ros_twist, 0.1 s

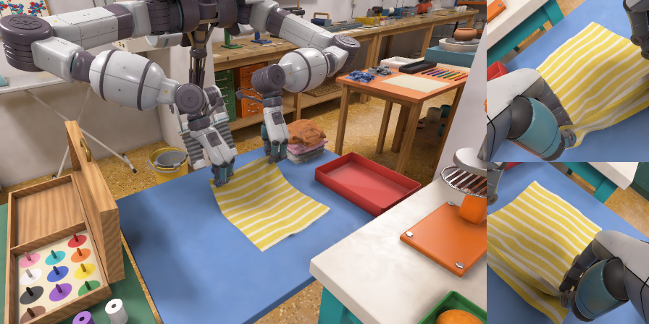R 609 -279 75, -24 1 -97, 97 7 -24, 0, tips 21 54 151, 29 70 154, 6 67 153. L 611 -81 78, -24 0 -97, -96 14 23, 0, tips 22 -53 151, 25 -71 154, 6 -64 152. Base. Camera 1302 -621 585, -73 46 -51, 55 83 -5

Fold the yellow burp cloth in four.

right_twist: {linear: {x: 0.010, y: -0.002, z: 0.024}, angular: {x: 0.00, y: 0.18, z: 0.01}}
right_gripper: {position: 0.000}
right_thumb: {thumb_x: 0.000, thumb_y: 0.000, thumb_z: 0.000}
right_index: {index_x: 0.000, index_y: 0.000, index_z: 0.000}
right_middle: {middle_x: 0.000, middle_y: 0.000, middle_z: 0.000}
left_twist: {linear: {x: 0.005, y: -0.003, z: 0.025}, angular: {x: 0.00, y: 0.20, z: 0.00}}
left_gripper: {position: 0.000}
left_thumb: {thumb_x: 0.000, thumb_y: 0.000, thumb_z: 0.000}
left_index: {index_x: 0.000, index_y: 0.000, index_z: 0.000}
left_middle: {middle_x: 0.000, middle_y: 0.000, middle_z: 0.000}
cmd_vel: {linear: {x: 0.000, y: 0.000}, angular: {z: 0.00}}
